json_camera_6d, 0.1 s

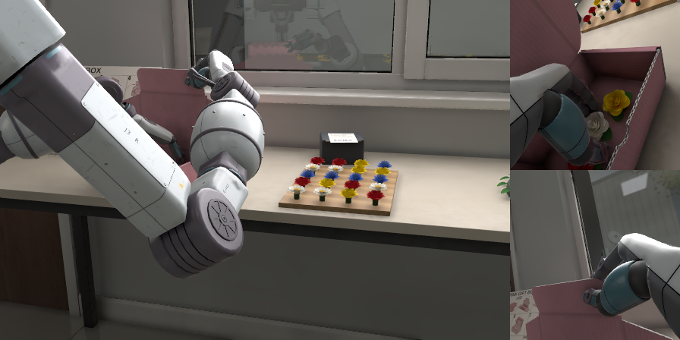R -156 -229 1471, -62 18 77, 34 -82 46, 0, tips 30 52 152, 31 70 156, 6 62 152. L -252 14 1511, 2 96 28, -92 13 -38, 62, tips 21 -17 153, 30 -100 155, 6 -99 155. Base. Camera 1199, -2 -96 -28
{"right": {"position": [-0.156, -0.229, 1.471], "rotation": [-0.712, -0.542, -0.447, 0.338, -0.822, 0.458], "gripper": 0.000, "thumb": [0.030, 0.052, 0.152], "index": [0.031, 0.070, 0.156], "middle": [0.006, 0.062, 0.152]}, "left": {"position": [-0.252, 0.014, 1.511], "rotation": [0.401, 0.248, -0.882, -0.916, 0.132, -0.380], "gripper": 0.062, "thumb": [0.021, -0.017, 0.153], "index": [0.030, -0.100, 0.155], "middle": [0.006, -0.099, 0.155]}, "base": [0.000, 0.000, 0.000]}

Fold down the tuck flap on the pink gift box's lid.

{"right": {"position": [-0.159, -0.212, 1.471], "rotation": [-0.773, -0.400, -0.492, 0.251, -0.906, 0.342], "gripper": 0.000, "thumb": [0.020, 0.075, 0.142], "index": [0.029, 0.045, 0.146], "middle": [0.007, 0.058, 0.150]}, "left": {"position": [-0.253, 0.019, 1.513], "rotation": [0.401, 0.247, -0.882, -0.916, 0.127, -0.381], "gripper": 0.063, "thumb": [0.022, -0.015, 0.153], "index": [0.030, -0.099, 0.155], "middle": [0.006, -0.100, 0.155]}, "base": [0.000, 0.000, 0.000]}
